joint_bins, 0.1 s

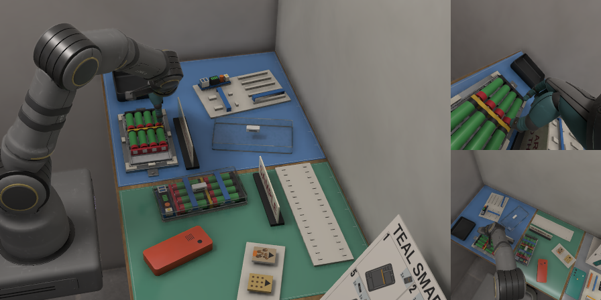R joints 4 21 42 116 33 31 -82, 344 311 47, 1 0 -100, 0 100 0, 27, tips 13 11 105, 13 66 105, 6 36 62. Torso joints 472. Base. Camera 223 -973 1043, 16 74 -66, 98 -21 1

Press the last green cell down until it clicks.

128 128 128 128 128 128 128 83 128 128 128 128 128 128 128 128 128 128 128 128 128
